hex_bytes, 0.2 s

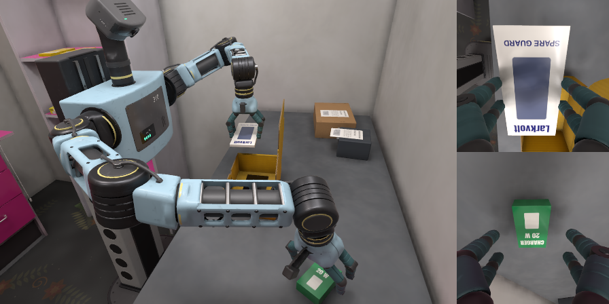R 159 499 367, 22 95 21, -67 -1 75, 89, tips 18 -53 131, 19 53 131, -19 53 131, -19 -52 131. L 34 414 846, 1 100 1, 98 -1 -22, 77, tips 19 45 131, 19 -49 131, -19 -48 131, -19 45 131. Base. Camera 1342, -4 50 87, 100 7 0

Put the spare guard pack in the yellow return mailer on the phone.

80080080080080080032E8008008008008008008008008008008008005CC8AB87E7FB80881A702800800800800800800800800800800800800800800800
